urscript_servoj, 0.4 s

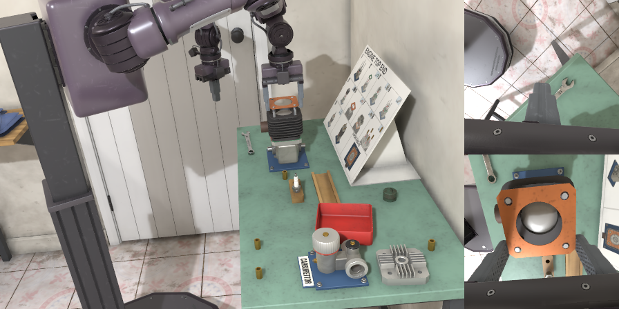R joints 105 12 -118 83 -66 18 95, 521 -45 196, 0 0 -100, 91 -41 0, 83. L joints 107 53 -126 113 -65 1 -109, 425 252 151, 0 0 -100, 97 25 0, 0. Torso joints 811. Base. Camera -99 -1223 755, 31 83 -47, 91 -41 -11
servoj([1.8369, 0.2079, -2.0682, 1.4508, -1.1583, 0.3076, 1.6610]) # right
rq_move(62) # right
servoj([1.8619, 0.9211, -2.2047, 1.9639, -1.1361, 0.0101, -1.8963]) # left
rq_move(255) # left
set_torso([0.811])
set_base([0.000, 0.000, 0.0000])

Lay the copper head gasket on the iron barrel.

servoj([1.8136, 0.2042, -2.0747, 1.4448, -1.1440, 0.2888, 1.6617]) # right
rq_move(85) # right
rq_move(254) # left
set_base([0.000, 0.000, 0.0003])
